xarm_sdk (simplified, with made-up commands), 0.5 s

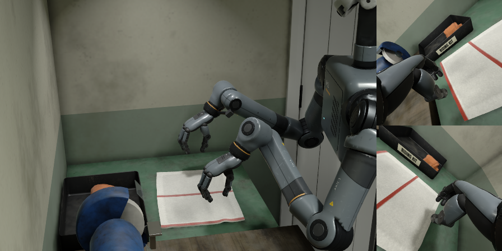R 528 -248 957, 3 1 -100, 98 21 3, 36, tips 17 21 123, 26 73 124, 6 72 124, -15 72 121. L 458 49 951, 2 1 -100, -98 -20 -2, 35, tips 17 -21 123, 26 -72 125, 6 -73 125, -15 -73 121. Base. Camera 479 1431 1732, 4 -92 -38, -100 -3 -2
right.set_servo_cartesian([528.2, -248.4, 956.7, 178.3, -0.2, 102.2])
right.set_gripper_position(314)
right.move_thumb(16.9, 20.8, 123.4)
right.move_index(25.9, 73.2, 124.1)
right.move_middle(5.6, 72.5, 124.3)
right.move_ring(-14.8, 72.3, 121.3)
left.set_servo_cartesian([458.1, 49.1, 951.3, -179.0, 0.3, -78.3])
left.set_gripper_position(313)
left.move_thumb(16.9, -20.6, 123.4)
left.move_index(25.8, -72.4, 124.8)
left.move_middle(5.6, -72.6, 124.8)
left.move_ring(-14.9, -72.5, 121.2)
base.move(0.0, 0.0, 0.0)

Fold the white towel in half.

right.set_servo_cartesian([633.3, -227.2, 935.2, 177.9, -0.2, 102.3])
right.set_gripper_position(312)
right.move_thumb(16.4, 21.3, 123.5)
right.move_index(26.4, 73.0, 124.1)
right.move_middle(5.6, 73.2, 124.4)
right.move_ring(-14.9, 72.4, 121.3)
left.set_servo_cartesian([565.7, 70.8, 930.7, -178.6, 0.2, -78.2])
left.set_gripper_position(315)
left.move_thumb(16.2, -20.8, 123.3)
left.move_index(26.0, -72.2, 125.1)
left.move_ring(-14.8, -72.3, 121.2)
base.move(0.1, 0.0, 0.0)
